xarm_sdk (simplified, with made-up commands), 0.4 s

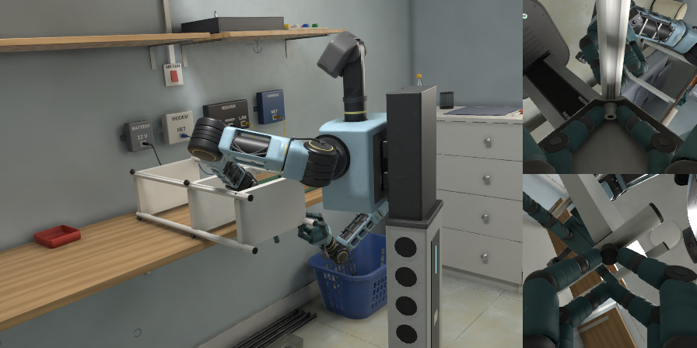R 265 -78 813, 21 63 75, -87 -23 44, 11, tips 18 -14 130, 19 13 130, -19 5 127, -19 -5 127. L 285 -38 834, -54 -55 -63, -17 -66 73, 112, tips 19 92 115, 19 -92 115, -19 -12 132, -19 13 133. Base. Camera -421 1307 1346, 50 -83 -23, -86 -50 -8
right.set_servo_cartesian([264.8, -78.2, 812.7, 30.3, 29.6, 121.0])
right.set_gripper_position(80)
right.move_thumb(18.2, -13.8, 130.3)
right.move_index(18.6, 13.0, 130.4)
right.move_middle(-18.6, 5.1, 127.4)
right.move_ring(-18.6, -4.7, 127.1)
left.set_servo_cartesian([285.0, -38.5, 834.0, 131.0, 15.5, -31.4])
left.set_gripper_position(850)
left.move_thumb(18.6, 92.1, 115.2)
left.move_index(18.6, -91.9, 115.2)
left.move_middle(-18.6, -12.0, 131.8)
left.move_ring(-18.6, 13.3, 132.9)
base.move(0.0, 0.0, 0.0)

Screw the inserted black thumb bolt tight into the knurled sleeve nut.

right.set_servo_cartesian([265.4, -79.3, 812.0, 31.9, 28.1, 123.7])
right.set_gripper_position(0)
right.move_thumb(19.1, 0.7, 125.0)
right.move_index(18.6, -6.9, 120.4)
right.move_middle(-18.6, -6.5, 121.8)
right.move_ring(-18.6, 6.8, 121.6)
left.set_servo_cartesian([285.2, -38.3, 834.1, 131.0, 15.5, -31.5])
left.move_thumb(18.6, 92.1, 114.8)
left.move_index(18.6, -91.4, 115.7)
left.move_middle(-18.6, -5.9, 129.5)
left.move_ring(-18.6, 5.8, 130.1)
base.move(0.0, -0.1, 0.0)
